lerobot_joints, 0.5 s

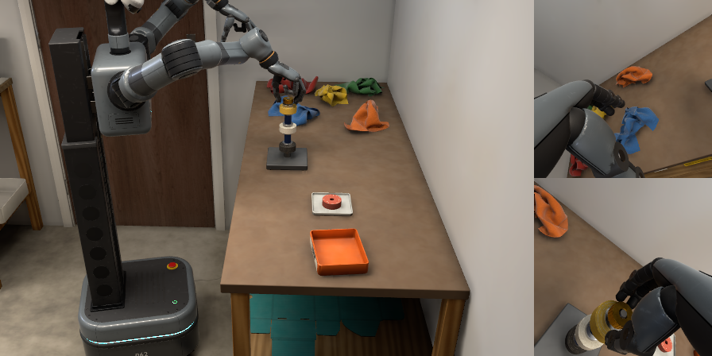R joints 120 78 -107 124 78 -67 86, 580 -164 235, 0 2 -100, 97 -23 0, 41, tips 17 18 123, 26 75 125, 6 75 125, -13 40 66. L joints 91 78 -45 112 -92 97 -125, 461 130 351, 0 0 -100, -100 0 0, 96, tips 17 13 122, 29 -106 123, 6 -107 125, -13 -40 67. Torso joints 611. Camera 188 -1934 934, 16 86 -48, 98 -18 0
{"right_j1.pos": 120.2, "right_j2.pos": 77.7, "right_j3.pos": -106.9, "right_j4.pos": 123.5, "right_j5.pos": 77.8, "right_j6.pos": -67.1, "right_j7.pos": 85.9, "right_grip.pos": 42, "right_thumb_x.pos": 16.5, "right_thumb_y.pos": 17.9, "right_thumb_z.pos": 123.5, "right_index_x.pos": 26.1, "right_index_y.pos": 75.2, "right_index_z.pos": 124.7, "right_middle_x.pos": 5.6, "right_middle_y.pos": 75.1, "right_middle_z.pos": 124.7, "right_ring_x.pos": -13.1, "right_ring_y.pos": 40.2, "right_ring_z.pos": 66.4, "left_j1.pos": 91.5, "left_j2.pos": 78.5, "left_j3.pos": -45.1, "left_j4.pos": 111.9, "left_j5.pos": -91.6, "left_j6.pos": 97.4, "left_j7.pos": -125.2, "left_grip.pos": 100, "left_thumb_x.pos": 16.8, "left_thumb_y.pos": 12.9, "left_thumb_z.pos": 121.9, "left_index_x.pos": 29.1, "left_index_y.pos": -106.0, "left_index_z.pos": 123.5, "left_middle_x.pos": 5.6, "left_middle_y.pos": -106.9, "left_middle_z.pos": 124.6, "left_ring_x.pos": -13.1, "left_ring_y.pos": -40.0, "left_ring_z.pos": 66.6, "t1.pos": 610.7}

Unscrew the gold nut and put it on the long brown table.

{"right_j1.pos": 124.4, "right_j2.pos": 55.3, "right_j3.pos": -109.3, "right_j4.pos": 105.1, "right_j5.pos": 98.0, "right_j6.pos": -96.7, "right_j7.pos": 134.8, "right_grip.pos": 43, "right_thumb_x.pos": 16.5, "right_thumb_y.pos": 18.1, "right_thumb_z.pos": 123.5, "right_index_x.pos": 25.7, "right_index_y.pos": 75.3, "right_index_z.pos": 124.6, "right_middle_x.pos": 5.6, "right_middle_y.pos": 75.2, "right_middle_z.pos": 124.6, "right_ring_x.pos": -13.1, "right_ring_y.pos": 40.2, "right_ring_z.pos": 66.4, "left_j1.pos": 91.5, "left_j2.pos": 78.5, "left_j3.pos": -45.1, "left_j4.pos": 111.9, "left_j5.pos": -91.6, "left_j6.pos": 97.3, "left_j7.pos": -125.2, "left_grip.pos": 100, "left_thumb_x.pos": 16.8, "left_thumb_y.pos": 12.6, "left_thumb_z.pos": 122.0, "left_index_x.pos": 29.1, "left_index_y.pos": -106.0, "left_index_z.pos": 123.5, "left_middle_x.pos": 5.6, "left_middle_y.pos": -106.9, "left_middle_z.pos": 124.6, "left_ring_x.pos": -12.9, "left_ring_y.pos": -40.1, "left_ring_z.pos": 67.2, "t1.pos": 610.8}
